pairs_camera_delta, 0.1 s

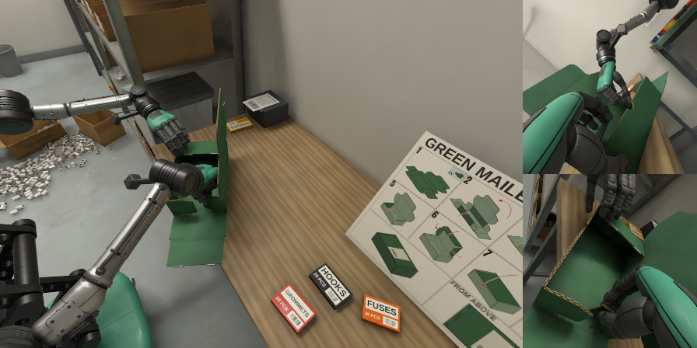R -145 62 703, 14 68 72, 5 -73 68, 0, tips 17 37 124, 22 51 124, 8 48 124, -11 43 56, -22 42 51. L -256 -67 797, 49 83 25, -41 -3 91, 56, tips 15 -13 124, 20 -83 125, 5 -86 126, -13 -81 122, -27 -83 109. Base. Camera 1394, 1 -70 -72

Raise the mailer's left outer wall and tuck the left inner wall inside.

R: position x=-3 y=+4 z=+6 rotation rx=-0.1 ry=-0.7 rz=+0.3 thumb thumb_x=+4 thumb_y=+31 thumb_z=-15 index index_x=-2 index_y=-14 index_z=-7 middle middle_x=-3 middle_y=-10 middle_z=-6 ring ring_x=+0 ring_y=+0 ring_z=+0 little little_x=+1 little_y=-1 little_z=+0 | L: position x=+1 y=+2 z=+1 rotation rx=-0.1 ry=-0.2 rz=-0.1 grip=-1 thumb thumb_x=+0 thumb_y=+0 thumb_z=+0 index index_x=-1 index_y=-3 index_z=+0 middle middle_x=-1 middle_y=+6 middle_z=-1 ring ring_x=+0 ring_y=+0 ring_z=+0 little little_x=+0 little_y=+0 little_z=+0 | base forward=+0 left=+0 turn_left=+0.0
